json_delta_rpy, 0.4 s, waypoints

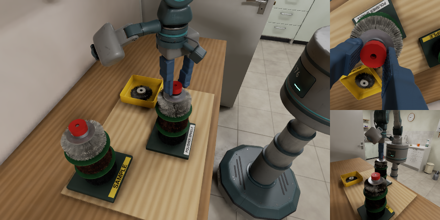R 631 237 1106, 0 1 -100, 80 60 0, 34. Camera 604 626 1443, 7 -67 -74, -99 -11 1

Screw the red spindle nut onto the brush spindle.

{"arm": {"position": {"x": 1.9, "y": -14.9, "z": -1.5}, "rotation": {"roll": 0.0, "pitch": 0.0, "yaw": -52.3}, "grip": 0.00}}
